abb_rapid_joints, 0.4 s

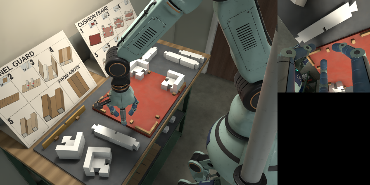R joints -30 16 117 -7 41 87, 349 206 113, -1 -1 -100, 61 -79 0, 43, tips 0 -29 147, 26 15 147, -26 15 147. Torso joints 255. Base. Camera -5 645 782, 39 -60 -70, -85 -53 -1
MoveAbsJ [-29.8,16.0,116.7,-7.1,40.6,87.5], vmax, fine, tool0;
g_MoveTo 43.3;
Set_thumb [0.0,-29.4,146.5];
Set_index [25.8,15.0,146.6];
Set_middle [-25.6,14.9,146.6];
Set_torso [255.0];
Set_base [0.0,0.0,0.0];

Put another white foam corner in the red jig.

MoveAbsJ [-40.1,26.7,99.1,-7.6,48.1,70.8], vmax, fine, tool0;
Set_index [25.9,15.1,146.5];
Set_middle [-26.0,15.0,146.3];
Set_base [-0.1,0.0,0.0];
